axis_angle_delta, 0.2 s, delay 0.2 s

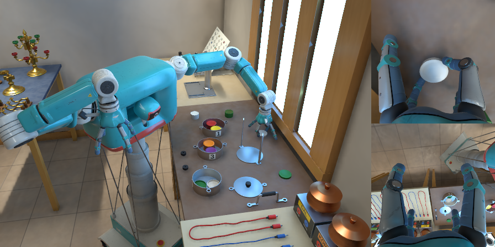R 314 -301 1162, 0 0 -100, 0 100 0, 126, tips 0 -73 123, 72 0 123, 0 72 123, -72 0 123. L 416 541 799, 1 0 -100, -10 -100 0, 50, tips 0 32 123, 84 0 118, 0 -32 123, -87 0 116. Base. Camera 1061 -755 1761, -58 61 -54, 74 67 -3

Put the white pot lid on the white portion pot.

right position: 0.0 0.0 0.0
left position: -3.1 -2.2 3.9; rotation: 0.00 0.00 1.00 12.9; gripper: 3.5; thumb: 0.0 -1.4 -0.5; index: -0.3 0.0 0.2; middle: 0.0 2.1 -0.7; ring: 0.8 0.0 0.4
base: 0.0 0.0 0.0
